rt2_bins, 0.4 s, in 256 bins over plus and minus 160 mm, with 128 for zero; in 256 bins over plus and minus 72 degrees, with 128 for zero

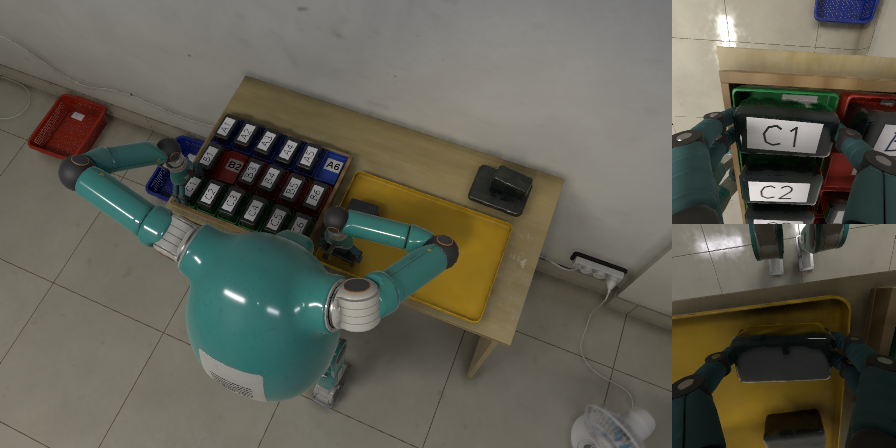R 282 -70 40, 0 -1 -100, 8 100 -1, 95, tips 0 -57 145, 12 55 147, -12 55 146. L 302 481 51, 1 -2 -100, 100 0 1, 97, tips 0 59 145, 12 -55 147, -12 -55 147. Base. Camera -327 -438 1753, 36 22 -90, 40 -91 -6

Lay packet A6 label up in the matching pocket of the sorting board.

0 128 128 128 128 128 128 93 128 133 129 128 126 129 128 125 129 130 118 154 124 126 126 22 128 135 128 128 119 128 128 120 128 128 128 128
